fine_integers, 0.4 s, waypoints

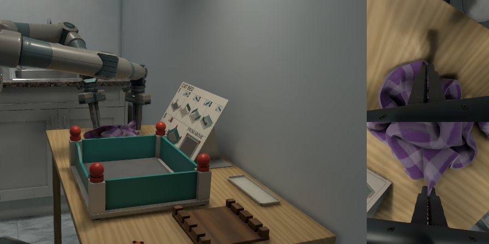R 706 92 40, 1 0 -100, -44 90 -1, 3. L 525 136 37, 13 -16 -98, 82 58 1, 4. Base. Camera 161 -1752 565, 38 89 -25, 93 -38 5
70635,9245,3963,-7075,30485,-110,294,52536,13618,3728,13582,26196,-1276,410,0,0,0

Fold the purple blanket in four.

69198,7022,12917,-1542,30958,-511,0,51973,14638,12926,15061,25371,-671,0,-7,-13,3
